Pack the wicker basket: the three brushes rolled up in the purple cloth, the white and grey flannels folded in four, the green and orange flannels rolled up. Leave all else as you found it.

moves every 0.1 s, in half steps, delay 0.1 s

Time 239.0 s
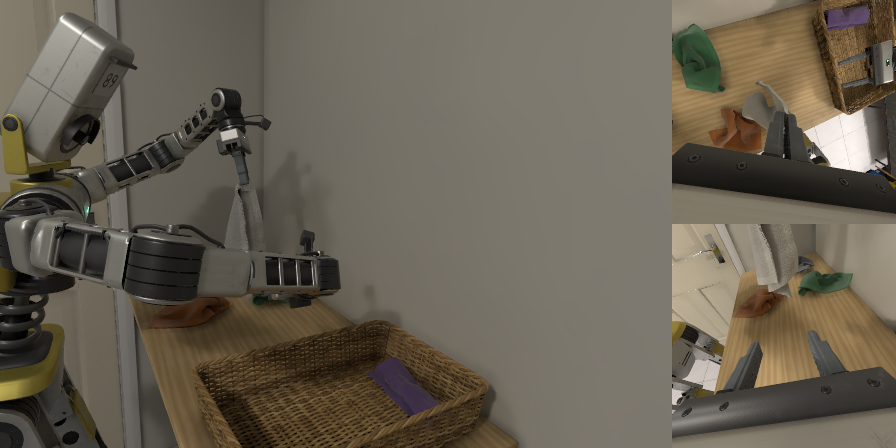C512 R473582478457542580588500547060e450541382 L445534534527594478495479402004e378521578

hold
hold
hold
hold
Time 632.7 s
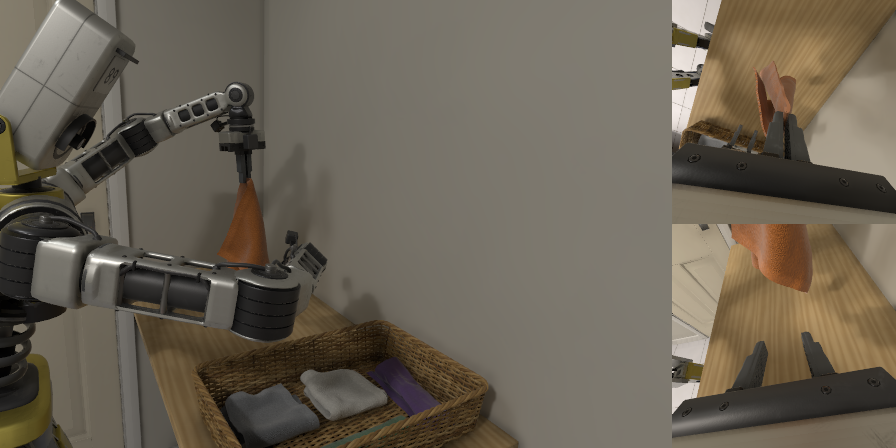C512 R465593498457558569585500553045e479554388 L443533542505600505568493573005e373507543

hold
hold
hold
hold
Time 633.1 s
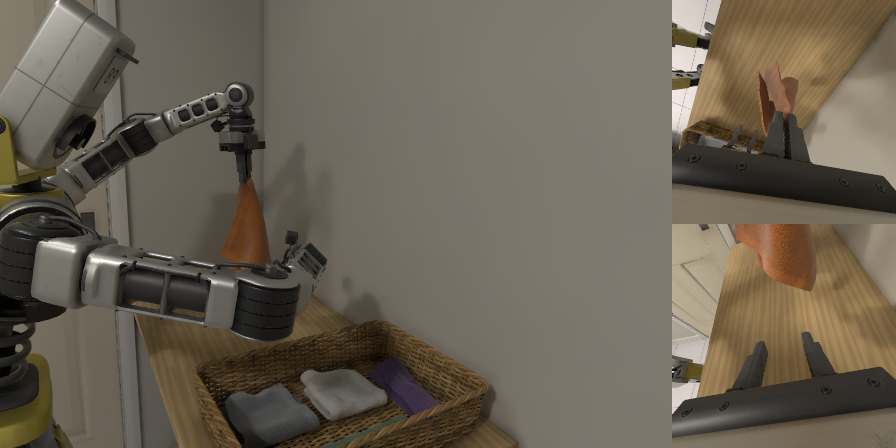C512 R465593498457558570585500553045e479554388 L443533542505600505568493573005e373507543

hold
hold
hold
hold
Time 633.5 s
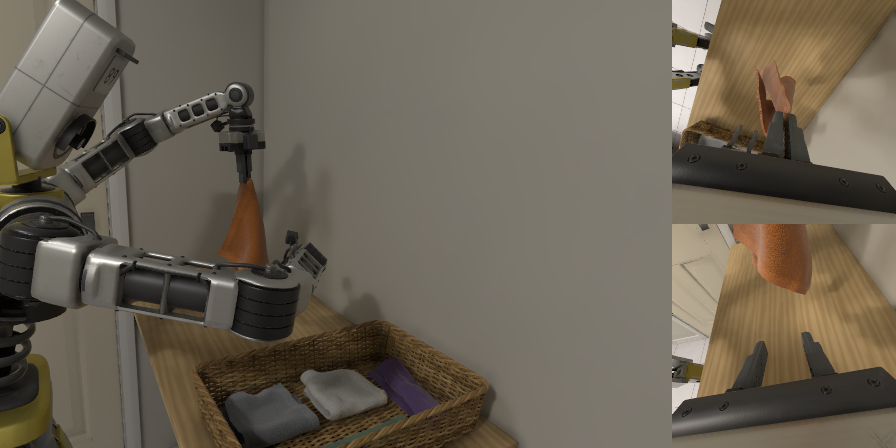C512 R465593498457558569585500553045e479554388 L443533542505600505568493573005e373507543

hold
hold
hold
hold
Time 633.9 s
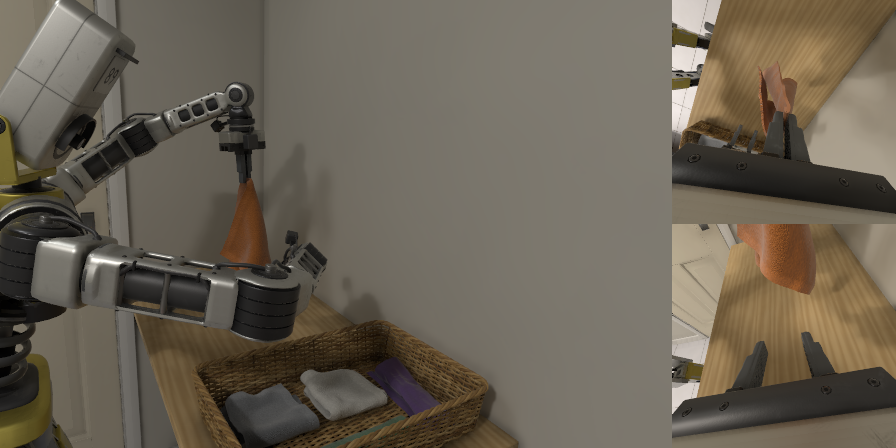C512 R465593498457558570585500553045e479554388 L443533542505600505568493573005e373507543

hold
hold
hold
hold
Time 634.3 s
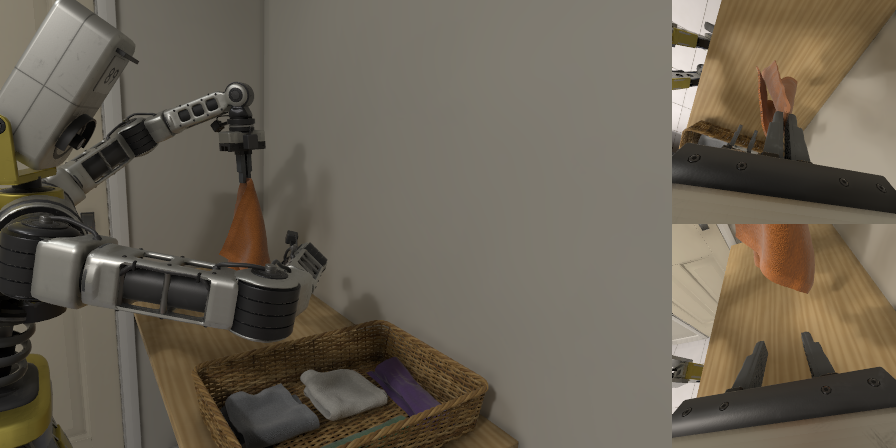C512 R465593498457558570585500553045e479554388 L443533542505600505568493573005e373507543

hold
hold
hold
hold
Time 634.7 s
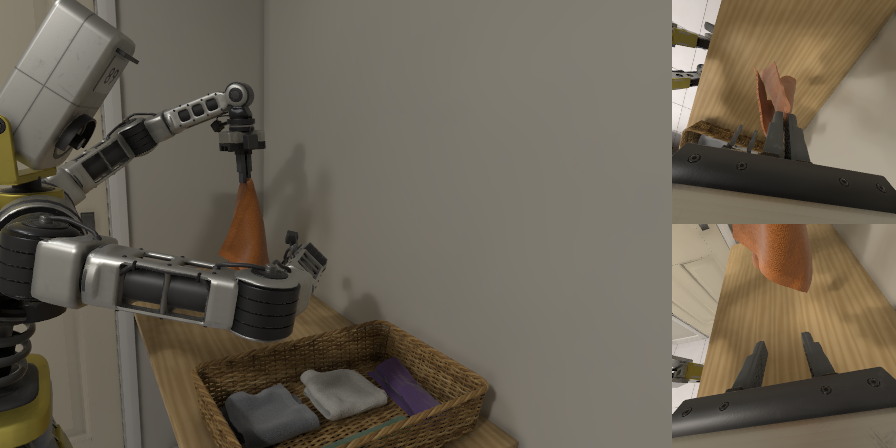C512 R465593498457558570585500553045e479554388 L443533542505600505568493573005e373507543

hold
hold
hold
hold
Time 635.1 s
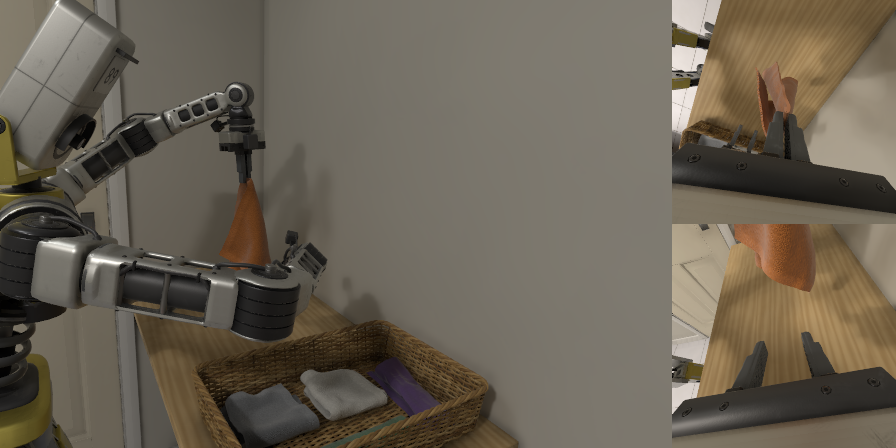C512 R465593498457558570585500553045e479554388 L443533542505600505568493573005e373507543

hold
hold
hold
hold
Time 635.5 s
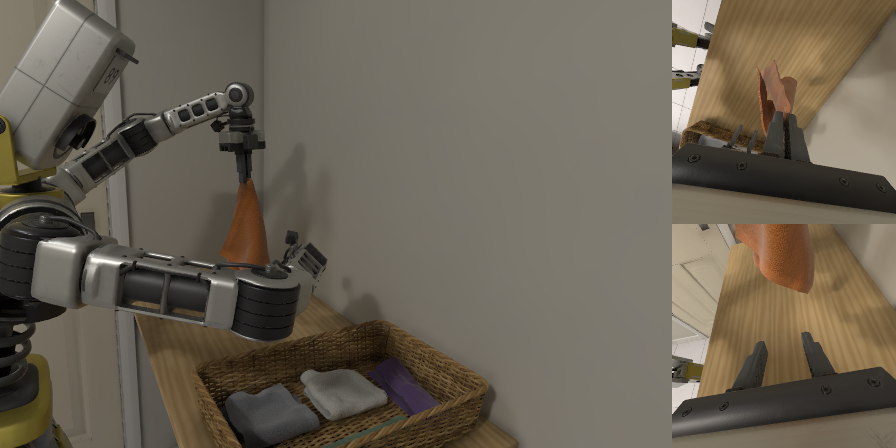C512 R465593498457558570585500553045e479554388 L443533542505600505568493573005e373507543

hold
hold
hold
hold
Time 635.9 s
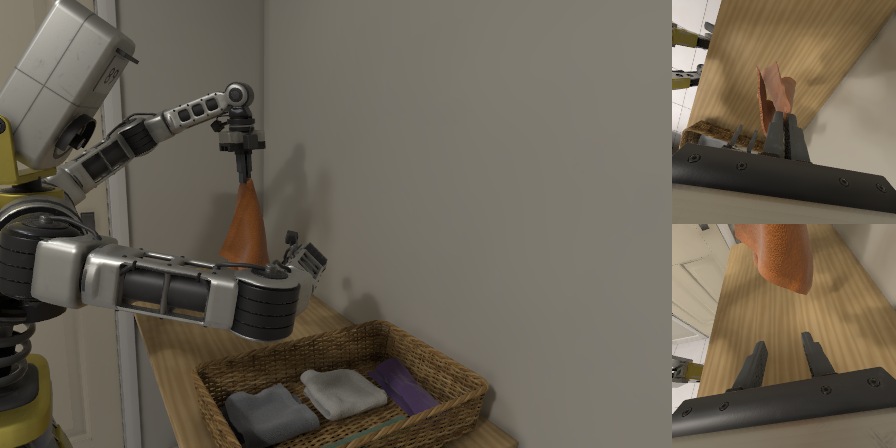C512 R465593498457558570585500553045e479554388 L443533542505600505568493573005e373507543

hold
hold
hold
hold
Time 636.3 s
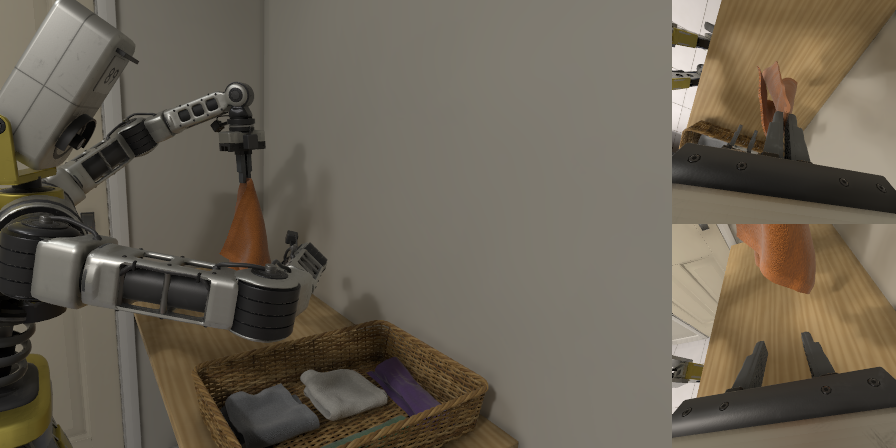C512 R465593498457558570585500553045e479554388 L443533542505600505568493573005e373507543

hold
hold
hold
hold
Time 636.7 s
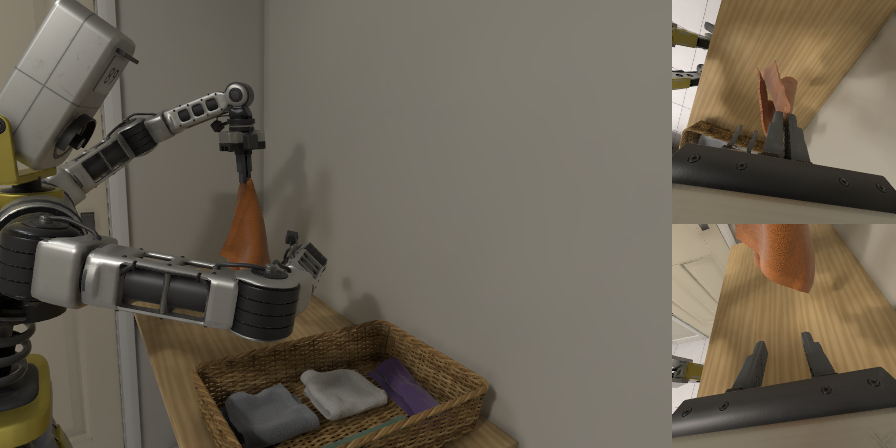C512 R465593498457558570585500553045e479554388 L443533542505600505568493573005e373507543

hold
hold
hold
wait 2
R496496500502508501489 Le497492496
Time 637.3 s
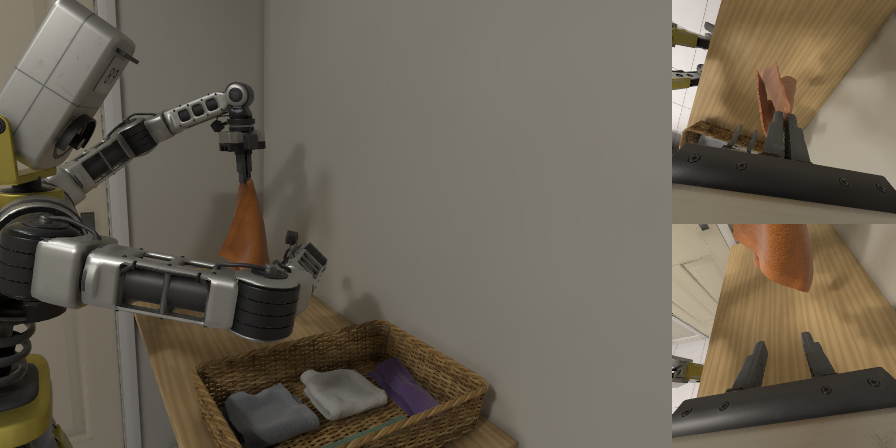C512 R465593498457558570585500553045e479554388 L443533542505600505568493573005e373507543

R493490501504514500500 L500500500500498500500
R491486500504516500500 L501498498500492500500e497488494
R490486501504514500500 L501500498500490500500e497486494
R489488503504514500500 L500500500500486500500
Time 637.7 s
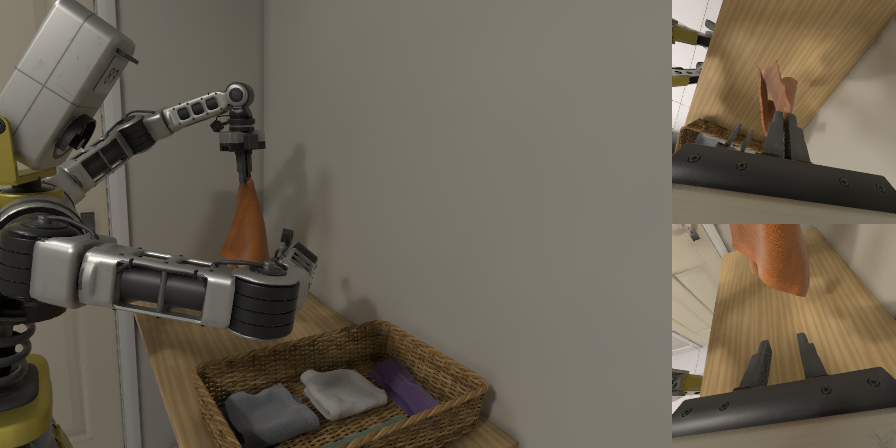C512 R464590498464556575590499544034e479552385 L443533542505600505565493576005e373505542

R491488504504516502500 L500500500500482500500
R490486506504516502500 L500500500500478500500
R488488505503516499500 L500500500500476500500
R489488508503516499500 L500500500500472500500
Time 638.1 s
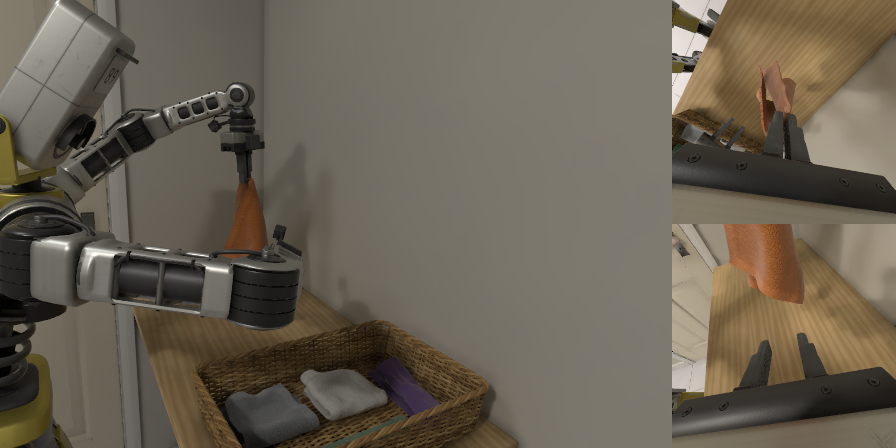C512 R461588499472553580594498533034e479548384 L443534542504600506554493584004e373504541

R489488508504514500500 L500500500500468500500
R489488508504514500500 L500500500500466500500
R486488508504516502500 L500498500500466500500
R484488509504514502500 L497498501500464500500
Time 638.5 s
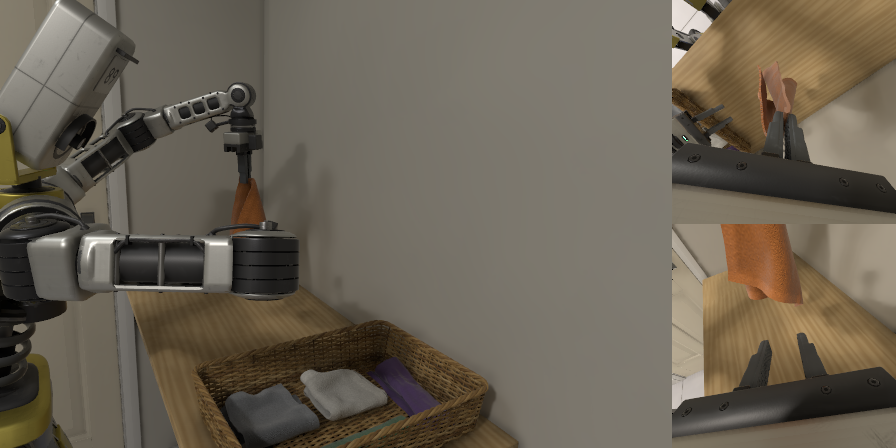C512 R459585500482551584597497523034e479539385 L443534542503600506532493594004e373504540

R485488510504514502500e502522505 L500500500500462500500e502490492
R487488511504516502500e502534505 L500500500500462500500
R488486514504516500500 L500500500500462500500
R488486514504516500500 L500500500500462500500
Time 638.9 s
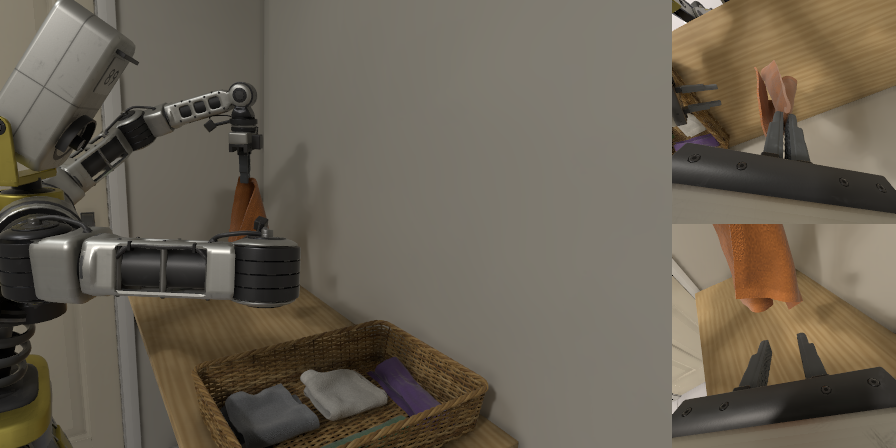C512 R456583503491548587599498512034e480542386 L443534542501600507505493600005e374503539

R490486515504516500500 L500500500500462500500
R490488515504516502500 L500500500500464500500e504490497
R487488516504516502500 L500500500500464500500
R487488516504516500500 L500500500500466500500
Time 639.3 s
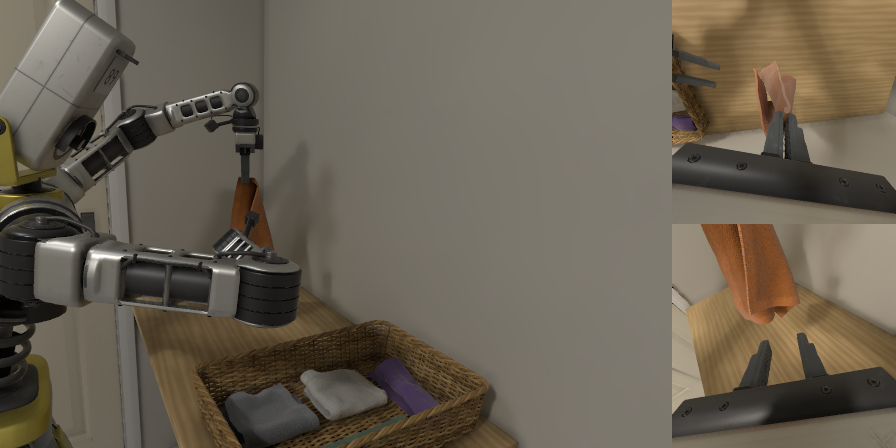C512 R453579506501546589600498500034e479550390 L443533542499600507477493597005e375502538

R487488516504516500500 L500502500499468502500
R489488517503516499500 L500500500499472502500
R488488518503514499500 L500500500500474500500
R486486517504514500500 L500498500501476498500
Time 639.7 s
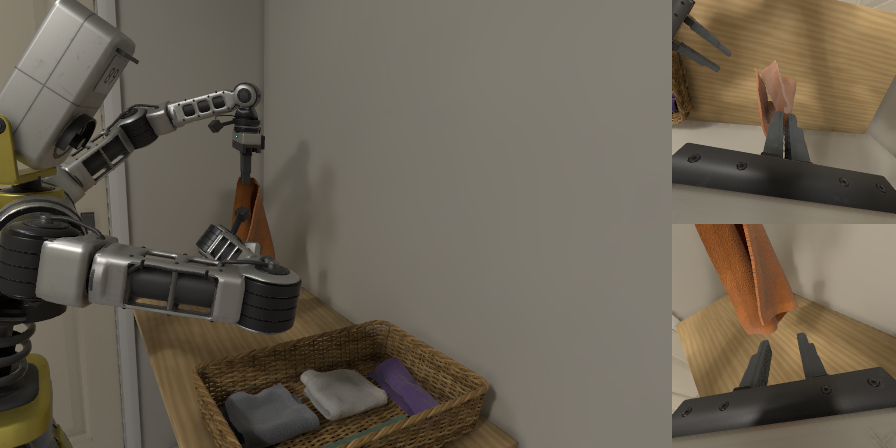C512 R450577509512544589599498488034e479555396 L443534542496600506456493589005e376501537

R486486517504516500500 L500498500500480500500
R487488520504516500500 L500500500500484500500
R487488520504514500500 L500502500500488500500
R487488520504514500500 L500500500500492500500
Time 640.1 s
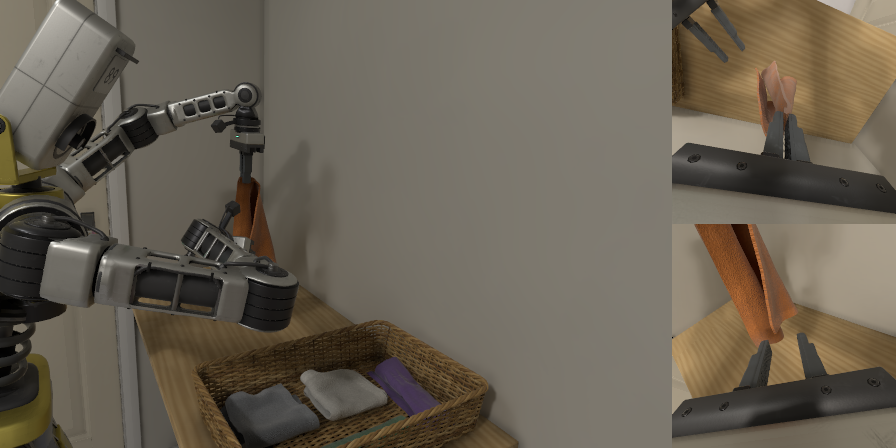C512 R447574514522541589597499476034e477558405 L443534542496600506443493582005e376501537

R489488519504514502500 L500498500500494500500
R493492512502510501500
hold
hold
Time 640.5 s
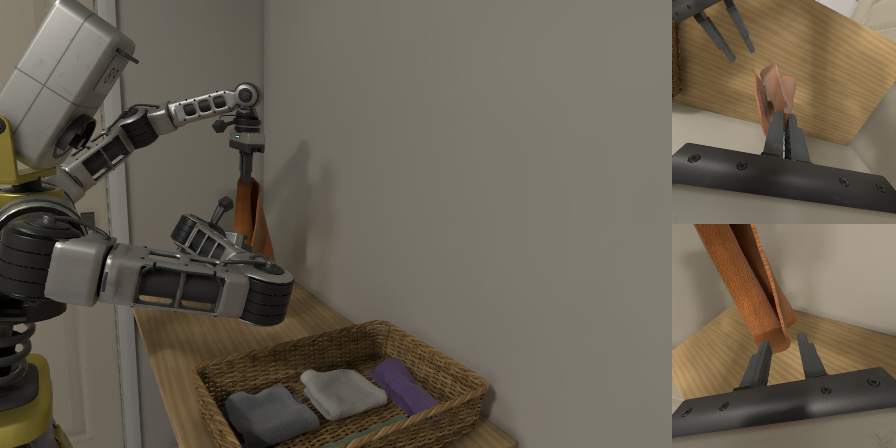C512 R445572517529539587595500468034e474560413 L443533542495600506441493580005e377501537

hold
hold
hold
hold
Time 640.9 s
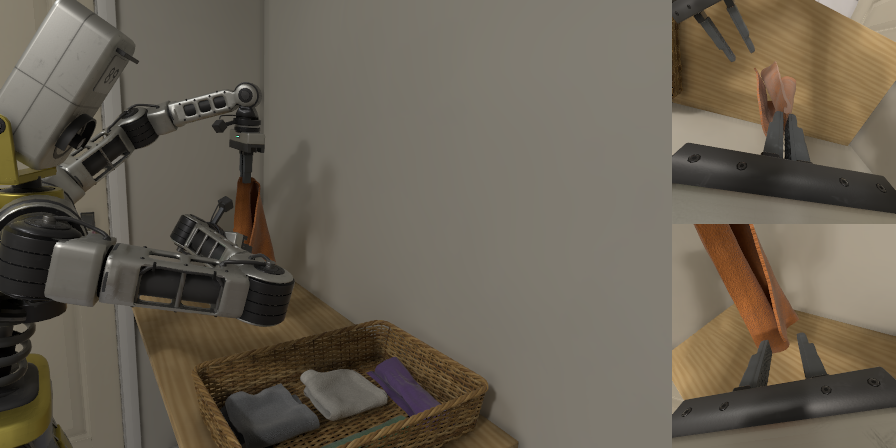C512 R445572517529539587595500468034e474560413 L443533542495600506441493580005e377501537

hold
hold
hold
hold
